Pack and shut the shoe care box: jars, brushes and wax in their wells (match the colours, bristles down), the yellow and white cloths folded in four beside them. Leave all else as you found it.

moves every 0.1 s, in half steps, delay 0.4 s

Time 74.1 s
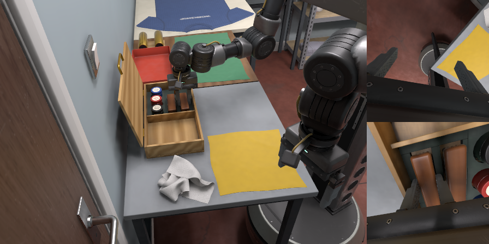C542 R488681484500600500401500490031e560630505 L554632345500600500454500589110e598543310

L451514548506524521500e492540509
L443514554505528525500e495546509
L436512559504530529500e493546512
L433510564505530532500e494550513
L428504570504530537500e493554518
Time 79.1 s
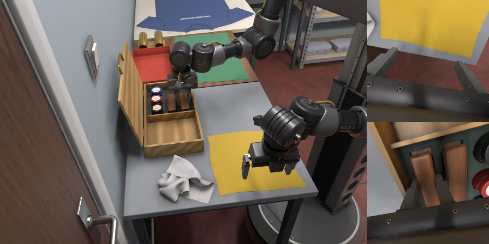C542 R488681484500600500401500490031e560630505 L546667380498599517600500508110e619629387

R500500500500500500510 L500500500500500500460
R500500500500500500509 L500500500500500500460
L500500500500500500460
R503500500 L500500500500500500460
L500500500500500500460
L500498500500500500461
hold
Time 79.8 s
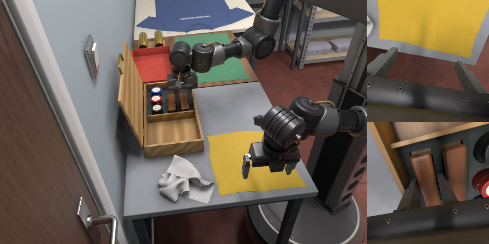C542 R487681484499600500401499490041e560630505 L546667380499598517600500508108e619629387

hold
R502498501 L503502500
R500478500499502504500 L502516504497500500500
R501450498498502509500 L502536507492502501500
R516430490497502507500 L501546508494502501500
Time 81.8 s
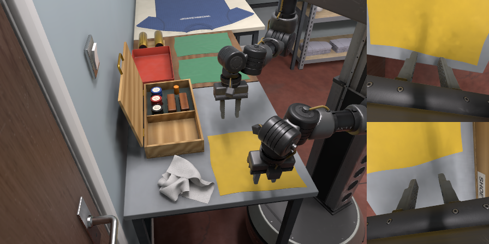C542 R531675450500599486400499493040e582633511 L546677382499599517600500507040e619630393

R501500498
hold
hold
R499516502 L502518504497500500500
R499534502 L502536510493500499500
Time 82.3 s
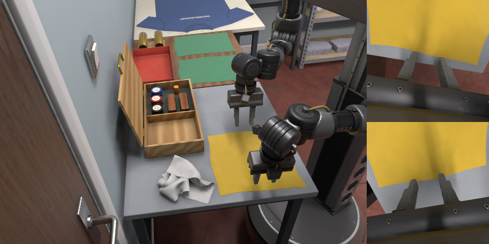C542 R541677443501599483400500493040e587633510 L546677382499599517600500507040e619630393

R502542501498498499500 L504542511491500498500
R503538500 L502538507493500499500
R501532498 L502532504
R500526497 L500526503497500500500
L500514503
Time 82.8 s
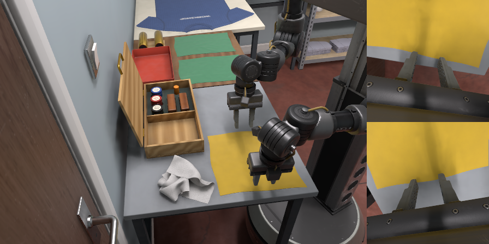C542 R541680443501599483400500493040e590633508 L546680383499599515600500507040e620630394

R500506500
hold
L500502500
hold
R500502500500500500490 L500502500500500500490
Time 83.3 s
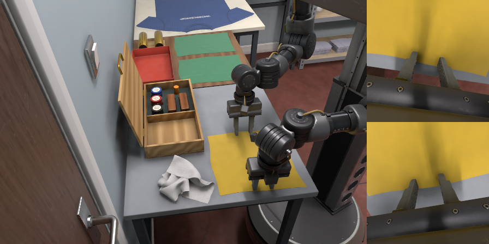C542 R541687443502598482400501492040e597632501 L547687384499599511600500507040e621630395

R500502500500500500490 L500502500500500500490
R500502500500500500490 L500502500500500500490
R500502500500500500490 L500502500501500498490
R500502500500500500490 L500502500501500498490
R500502500501500498490 L500502500500500500490
R500502500501500498490 L500502500500500500490
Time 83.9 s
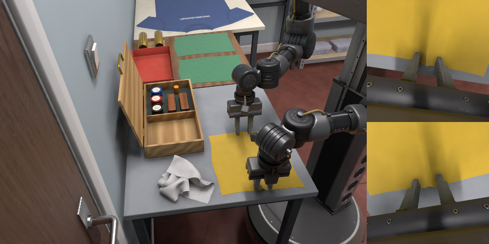C542 R541687443501598482400500492030e597632501 L547687384499599511600500507030e621630395

R499502502500500500495 L500502500500500500490
R499502502500500500495 L500502500500500500494
R500502500500500500495 L500502500500500500495
hold
hold
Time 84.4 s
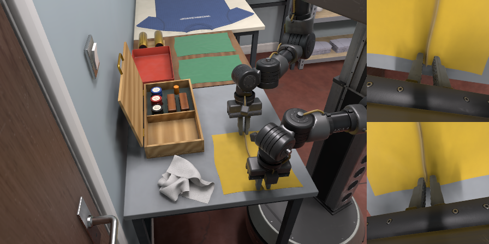C542 R541687443502598483400500492010e596632502 L547687384499599511600500507012e621630395

hold
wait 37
R497496500502502507500 L497496497493500499500
R493486499506502521500 L494486498479500501500
R492472501508500525500 L491470498472500503500
R490458502505500517500 L488454498477500507500
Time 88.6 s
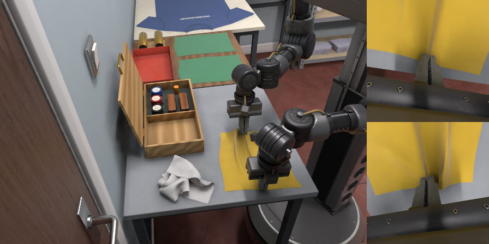C542 R541687443501598482400500492003e597632501 L547687384499599511600500507003e621630395

R480442502501500506500 L478442498484500510500
R468428498500500497500 L467430496489500514500
R453424495498500493500e442494486 L454426493490500515500e464482450
R441428493495500493500e457496470 L441428493490502515500e450478460
R431434493491500495500e468496464 L428430493494502513500e441476478
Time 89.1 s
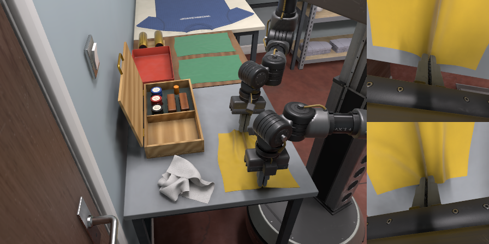C542 R539682443488598486401487492003e581633515 L545682384498600495600503507003e622630384

R425434494488498498500 L424434492498502509500
R444454496487498500500 L443454495502500507500
R478488498486500501500 L478486498
R517518501487500503500 L518516500504500501500
R546532504490500502500 L546530504504502501500
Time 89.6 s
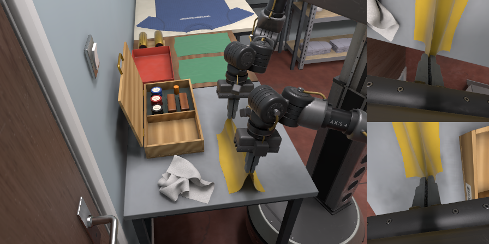C542 R527664441491598483401490493003e567631512 L533664383485598486599516505003e612625374

R562534506 L562534506506502499500
R566532507503500500500 L566532507506500499500
R563532508508500496500 L563532505
R558536508512500494500 L557536505
R552540506516502493500 L553542504501500498500
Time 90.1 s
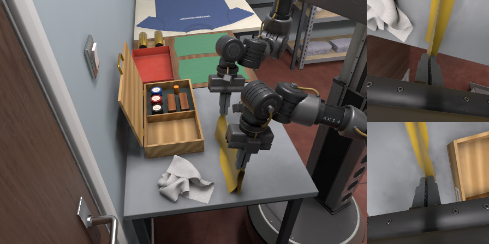C542 R524662441491595471401489493003e576633507 L529662382482598489598518505003e611625376

R547544505519502492500 L549544503
R545548505519500492500 L546548504501500498500
R542548506519500492500 L542548503
R537546505518500491500 L539548503500500497500
R533542504515500494500 L534544502
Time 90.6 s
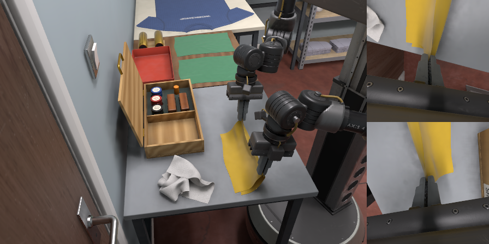C542 R539671443494597478401492493003e581633515 L545671384483598492598518506003e627630377

R526532503509500495500 L524532502
R514516501 L514516501
hold
hold
hold
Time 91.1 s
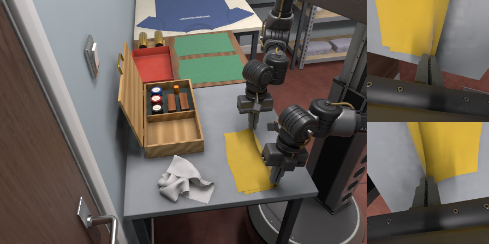C542 R550683444500600494400499492003e578633515 L555683385484599493599516506003e639632383

hold
hold
R500500500500500500540 L500500500500500500533
R499500502500500500540
R499500502500500500540
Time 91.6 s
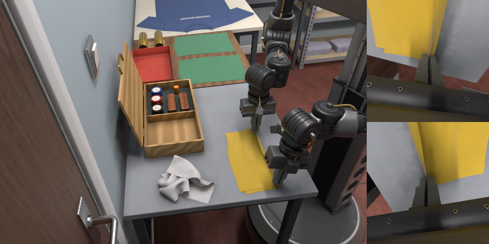C542 R551685444501600496400501492003e580633514 L557685385484599493599516506003e641633384

R500500500502500501540
R501500498500500500540
R500500500500500500500
hold
hold
R503498500 L501496498
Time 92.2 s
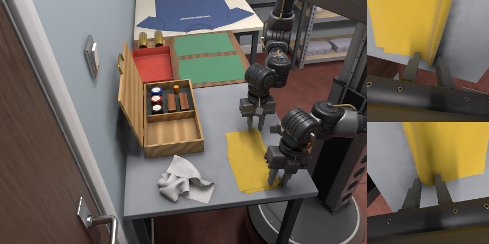C542 R551685444501600496400500493034e579633514 L557685385484599493599516506036e641633385

R513484500492500504500e499498520 L513480500500500497500
R523466500482500509500e497496544 L524462502
R523446500480502515500e464490561 L520444501491498508500e496482397
R515438497481506518500e414480559 L509436502482496519500e477464357
R502448488482516519500e387472537 L494450498483488525500e458452358
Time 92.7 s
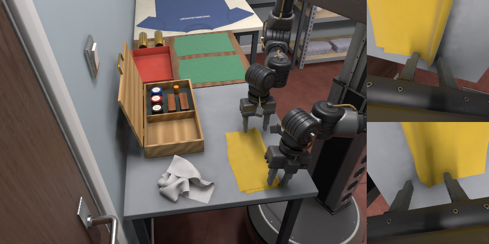C542 R552685444501600496400500492060e579633514 L557685385484599493599516506036e641633384

R494470479483526515500e384470509 L481472495489480527500e446450392
R490486474484532510500e393470485 L474488494493476528500
R491494472485536509500e399468469 L475494495494476529500
R494500472484536507500e406466457 L475500495499476530500
R491504472484536507500e415462443 L474502494502476530500
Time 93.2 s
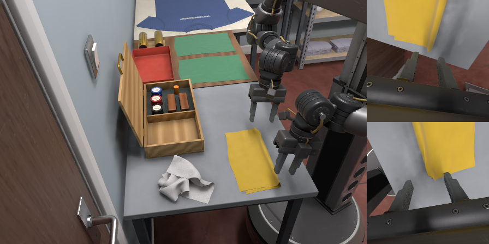C542 R556673443487597481401486499060e564629526 L560672385475595482596527508036e637626357

R490506471483536505500e429464435 L474502494507478529500
R490504471483536502500 L472502493509478530500
R491504472482536500500 L474504494512480530500
R491504472482534500500 L472502493514480530500
R491504472481534498500 L475502495519482528500
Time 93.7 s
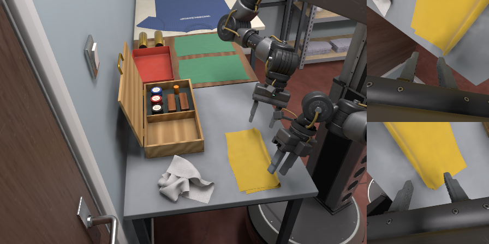C542 R553672436471592474407480531060e537619517 L554671384456585471582551526036e618612340

R491504472481534495500 L474500494519482528500e504506501
R493504474481534492500 L477502494523482526500e521510499
R493504474479532488500 L474502494524484525500
R493506474479530485500 L475504493526484521500
R493506477477528484500 L474502494529484518500
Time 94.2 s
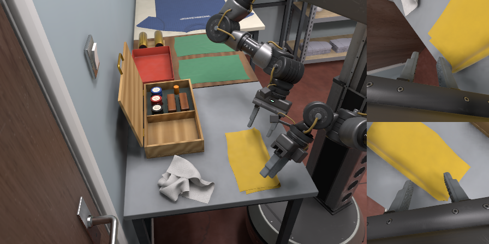C542 R551673429462587470422487561060e527613501 L546672382440575471560566546036e607606338

R495504475481526479500e593552563 L474502494531486515500
R493502477486524476500e613552558 L471502494534486509500
R488504480497524475500 L472504493536486503500
R488504483506524474500 L475504493537486499500
R491506482515526476500 L478502492537488496500
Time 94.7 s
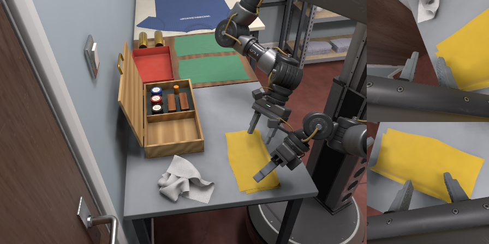C542 R549674422462586465442508581060e538620506 L540673380430568476538563568036e615609337

R494504479519526480500 L477502494536488493500
R490504477521528486500 L477502494536486491500
R491504480523530490500 L477504494534486486500
R492504481522528495500 L477504494533486485500e487496500
R495502483520524498500 L475502495533486485500
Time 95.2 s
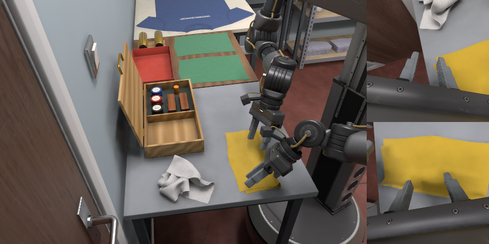C542 R547676417475593472465518592060e564631508 L533673379430570488526540588036e623610334

R498500490512514502500 L475502495533482485500
L474502494530478486500
L469504493524474486500
L467504494516470487500
L465504492508466491500
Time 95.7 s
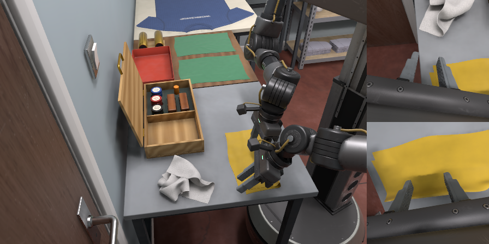C542 R545677412478598495489502599060e560628490 L527674377438579502516510598036e622609334

L464504491499464494500
L466504491492464494500
L468502492489466488500
L471502494492470481500
L474502494499474476500
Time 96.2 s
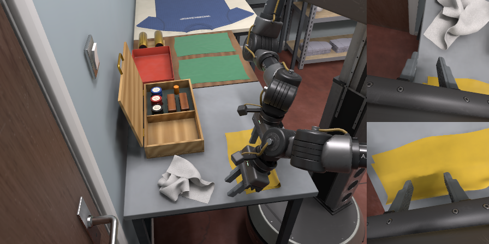C542 R545677412477597498491500600060e558627488 L519675375446584503492491599036e614611340

L477502494503476474500e435490558
L479502494507478475500e434482552
L481500495510480478500
L487502497511482483500
L490500500506490489500
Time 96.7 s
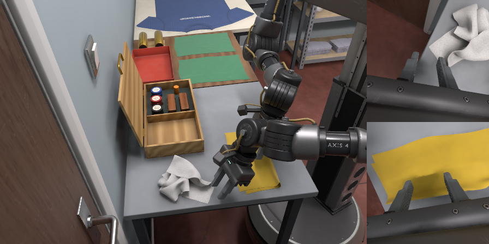C542 R545677412477597497491500600060e558627488 L511676373459590485464499593036e601613353

hold
hold
hold
hold
R496518499501500498500 L496518499502498501500
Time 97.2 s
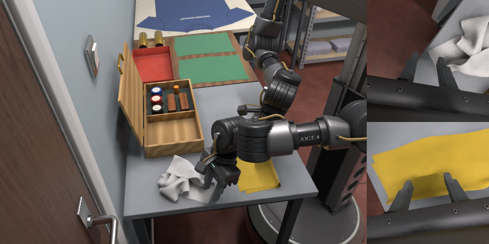C542 R545677412478597497491500600060e558627488 L506677372477596487449499586036e588608363

R493534499 L491534498
R490542500 L488542498
R491536498 L487538500
R493532499 L488532506
R494524501 L488522508
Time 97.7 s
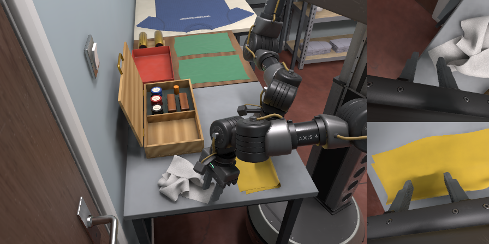C542 R545678411478597498491500600060e559627488 L506678372477597487449499586036e588608363

R497514500
R500506500 L497502503
R500502500502498501500
L500502500
hold
